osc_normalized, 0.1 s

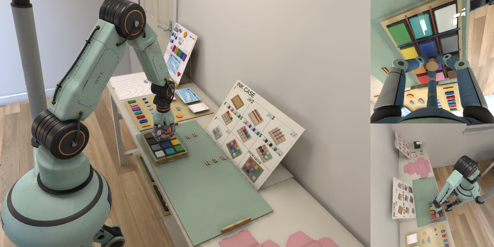R 371 173 66, 0 -1 -100, -69 73 0, 18, tips 0 -17 146, 14 9 146, -15 9 146. Base. Camera 12 -705 836, 38 71 -59, 90 -44 4

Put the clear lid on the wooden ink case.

[0.001, 0.000, -0.015, 0.000, 0.000, 0.000, 0.94, 0.000, 0.000, 0.000, 0.000, 0.000, 0.000, 0.000, 0.000, 0.000, 0.000, 0.000, 0.000]
